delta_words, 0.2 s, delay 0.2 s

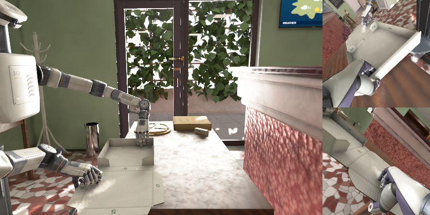R -286 473 810, 34 94 2, 94 -34 7, 27, tips 16 17 107, 16 76 106, 6 44 74, -9 40 66, -21 39 60. L -129 440 1249, 1 99 11, 12 -11 99, 4, tips 17 -46 119, 21 -66 127, 4 -64 127, -12 -61 122, -28 -58 109. Base. Camera 1282, 0 18 98, 100 1 0

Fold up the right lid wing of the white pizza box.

R left 5 down 3 near 2 tipnear 1 ccw 1 tipleft 19 open 2t500499500i499501502m500500500r500500500l500500500 L right 1 down 1 tipaway 0 close 4t500479487i500517495m501506498r500504498l500500500
